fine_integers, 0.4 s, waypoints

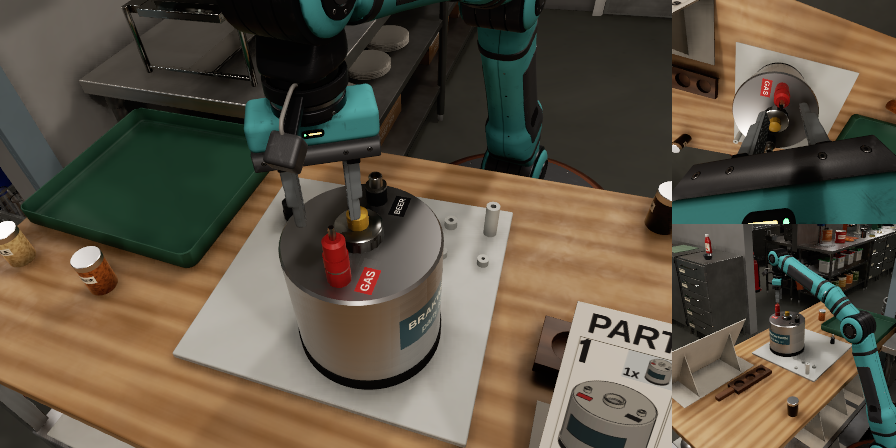R 827 39 302, 1 0 -100, 64 -77 0, 43. Base. Camera 1112 296 652, -54 -47 -70, -57 82 -11
82736,3928,30233,29540,10659,83,4327,0,0,0

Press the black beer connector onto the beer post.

73834,-8158,25341,30453,7666,-4,4327,3,-3,0
